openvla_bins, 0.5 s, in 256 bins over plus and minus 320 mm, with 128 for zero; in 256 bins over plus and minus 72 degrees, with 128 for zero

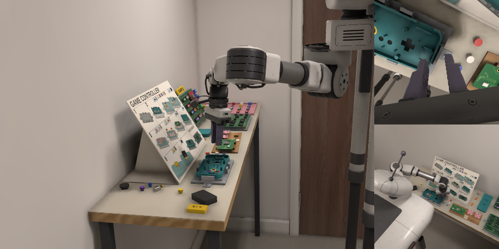R 103 58 1365, -2 98 21, -39 -21 90, 25. Base. Camera 483, -6 -97 -25

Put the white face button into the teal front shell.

133 126 149 132 183 135 59 128 128 128
